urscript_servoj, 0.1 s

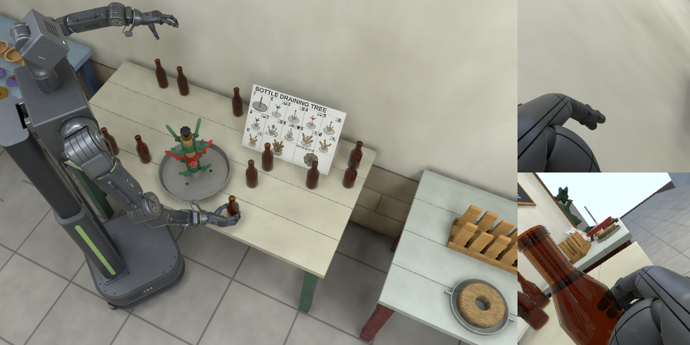R joints 13 24 -67 39 101 61 58, 470 -319 66, 94 27 -21, 28 -96 0, 41, tips 14 13 104, 17 66 105, 3 67 105, -11 68 102, -23 65 92. L joints -3 70 6 122 54 -39 22, 521 330 483, 48 -13 -87, -84 22 -50, 81, tips 13 11 103, 20 -88 105, 6 -90 105, -8 -34 55, -18 -33 50. Torso joints 891. Base. Camera 158 -1165 1727, 25 48 -84, 88 -47 -1
servoj([0.2315, 0.4161, -1.1607, 0.6796, 1.7664, 1.0632, 1.0091]) # right
rq_move(124) # right
set_thumb([0.014, 0.013, 0.104]) # right
set_index([0.017, 0.066, 0.105]) # right
set_middle([0.003, 0.067, 0.105]) # right
set_ring([-0.011, 0.068, 0.102]) # right
set_little([-0.023, 0.065, 0.092]) # right
servoj([-0.0513, 1.2216, 0.1086, 2.1345, 0.9339, -0.6733, 0.3848]) # left
rq_move(0) # left
set_thumb([0.013, 0.011, 0.103]) # left
set_index([0.020, -0.088, 0.105]) # left
set_middle([0.006, -0.090, 0.105]) # left
set_ring([-0.008, -0.034, 0.055]) # left
set_little([-0.018, -0.033, 0.050]) # left
set_torso([0.891])
set_base([0.000, 0.000, 0.0000])

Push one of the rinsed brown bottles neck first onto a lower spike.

servoj([0.2177, 0.4468, -1.1491, 0.7469, 1.7822, 1.0644, 0.9711]) # right
rq_move(170) # right
set_thumb([0.015, 0.047, 0.093]) # right
set_index([0.017, 0.044, 0.100]) # right
set_middle([0.003, 0.054, 0.102]) # right
set_ring([-0.011, 0.062, 0.102]) # right
set_little([-0.022, 0.063, 0.092]) # right
set_thumb([0.013, 0.010, 0.103]) # left
set_index([0.020, -0.089, 0.104]) # left
set_ring([-0.008, -0.034, 0.056]) # left
set_base([0.000, 0.000, -0.0003])
